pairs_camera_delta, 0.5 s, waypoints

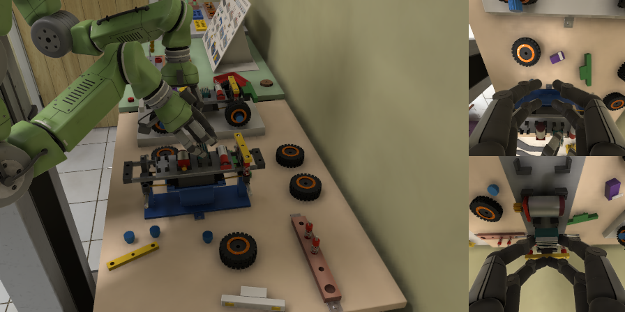R -61 -29 892, 59 59 55, -17 -58 80, 29, tips 18 -22 146, 18 23 146, -18 5 141, -18 -6 141. L -131 -98 1012, 4 90 43, 99 -11 13, 16, tips 18 16 146, 18 -16 146, -18 -16 147, -18 16 147. Base. Camera 670, 0 -81 -58

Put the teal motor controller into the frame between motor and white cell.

R: position x=+0 y=+4 z=+2 rotation rx=+1.1 ry=+4.6 rz=-4.8 grip=-14 thumb thumb_x=+0 thumb_y=+24 thumb_z=-10 index index_x=+0 index_y=-34 index_z=-16 middle middle_x=+0 middle_y=-15 middle_z=-8 ring ring_x=+0 ring_y=+15 ring_z=-8 | L: position x=+1 y=+0 z=+0 grip=-1 thumb thumb_x=+0 thumb_y=-1 thumb_z=+0 index index_x=+0 index_y=+0 index_z=+0 middle middle_x=+0 middle_y=+0 middle_z=+0 ring ring_x=+0 ring_y=+1 ring_z=+0 | base forward=+0 left=+0 turn_left=+0.0
